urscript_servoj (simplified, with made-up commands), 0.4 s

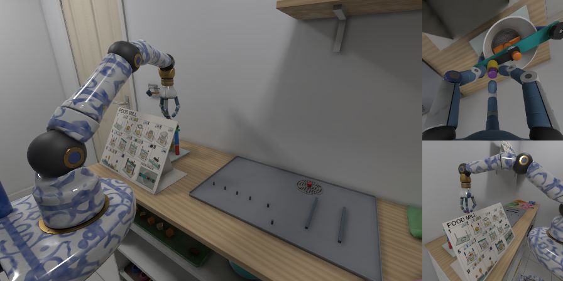R joints -13 46 14 55 -8 79 -6, 616 208 228, 0 4 -100, 86 51 2, 27, tips 0 -22 147, 18 11 147, -18 10 147. Torso joints 580. Base. Camera -93 -542 504, 76 53 -38, 57 -82 0
servoj([-0.2236, 0.7990, 0.2493, 0.9617, -0.1422, 1.3788, -0.1123])
rq_move(207)
set_thumb([0.000, -0.022, 0.147])
set_index([0.018, 0.011, 0.147])
set_middle([-0.018, 0.010, 0.147])
set_torso([0.580])
set_base([0.000, 0.000, 0.0000])

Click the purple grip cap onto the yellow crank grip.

servoj([-0.2227, 0.7995, 0.2489, 0.9712, -0.1423, 1.3683, -0.1123])
rq_move(216)
set_thumb([0.000, -0.017, 0.147])
set_index([0.015, 0.008, 0.147])
set_middle([-0.015, 0.008, 0.147])
set_base([0.000, 0.000, -0.0001])
